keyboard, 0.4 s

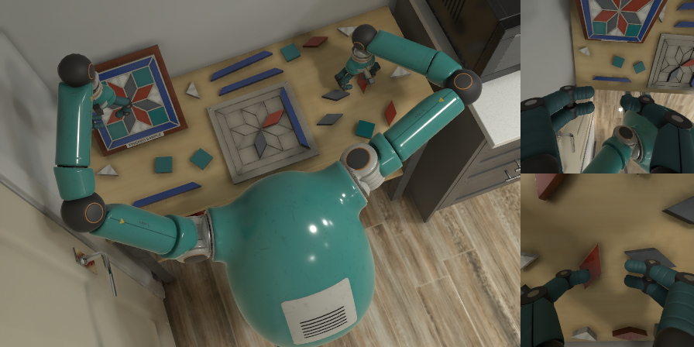R 201 1615 926, 0 100 -2, -92 -1 -39, 43, tips 0 -30 129, 12 30 130, -12 30 130. L -454 1281 650, 0 100 1, 94 0 34, 32, tips 0 25 129, 12 -24 131, -12 -24 131. Base. Camera 1649, -6 93 36, 100 6 0

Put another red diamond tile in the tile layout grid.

R> d20 f14 w12 L> x1
